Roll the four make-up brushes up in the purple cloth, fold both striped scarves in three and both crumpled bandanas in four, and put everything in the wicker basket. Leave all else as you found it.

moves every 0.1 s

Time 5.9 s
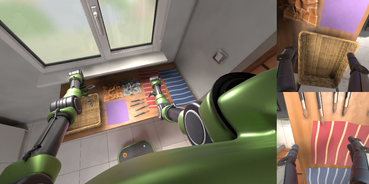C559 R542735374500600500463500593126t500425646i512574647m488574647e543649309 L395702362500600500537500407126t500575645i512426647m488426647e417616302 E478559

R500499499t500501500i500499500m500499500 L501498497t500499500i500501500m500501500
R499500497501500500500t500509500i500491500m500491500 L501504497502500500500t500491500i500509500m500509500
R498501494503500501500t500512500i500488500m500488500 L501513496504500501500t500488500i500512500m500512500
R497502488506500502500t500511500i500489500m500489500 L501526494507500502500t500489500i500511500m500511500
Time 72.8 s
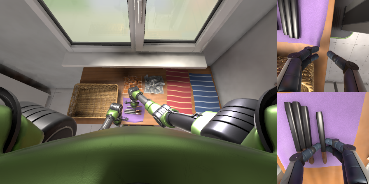C569 R491755314500600500501500600010t500487645i512514647m488514647e536651276 L459745278499600501495500400020t500519646i512482647m488482646e434651223 E500569

Rt500508497
hold
hold
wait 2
R501495499
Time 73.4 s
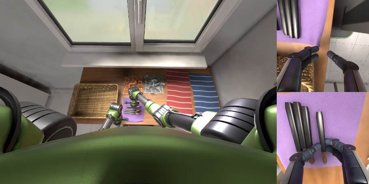C569 R491755314500600500501500600010t500487645i512514647m488514647e536651276 L459745278499600501495500400020t500519646i512482647m488482646e434651223 E500569

R501491499
R501486499
R500485496500501500500
R498485490500502500500
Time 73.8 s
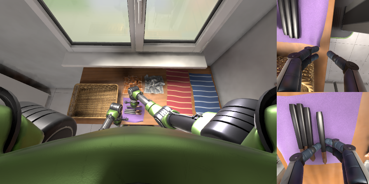C569 R491751314500600500501500600010t500487645i512514647m488514647e538653274 L459745278499600500495500400020t500519646i512482647m488482646e434651223 E500569

R496488482500503500500
R494493476500504500500
R494497474500505500500
R494501475500505500500
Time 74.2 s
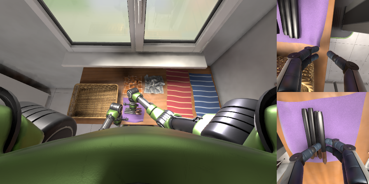C569 R489748308501600500505500600010t500487645i512514647m488514647e542654268 L459745278499600500495500400020t500519646i512482647m488482646e434651223 E500569

R496503479
R498506486
R499507492500501501500
R500506497
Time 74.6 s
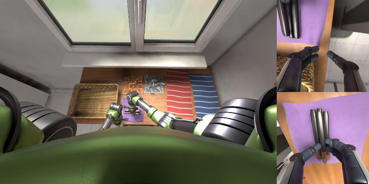C568 R488749302501600500508500600010t500487645i512514647m488514647e543655265 L459745278499600501495501400020t500519646i512482647m488482646e434651223 E500569

hold
hold
hold
Rt500506498i500493498m500493498
Rt500502499i500498499m500498499
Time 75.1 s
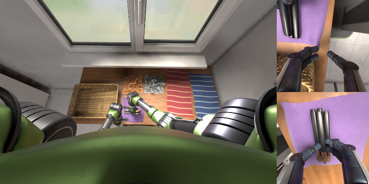C569 R488751302500600500509500600010t500487645i512514647m488514647e543655265 L459745278499600501495500400020t500519646i512482647m488482646e434651223 E500569

Rt500499500i500501500m500501500
Rt500498500i500502500m500502500
Rt500497500i500503500m500503500
Rt500496500i500504500m500504500
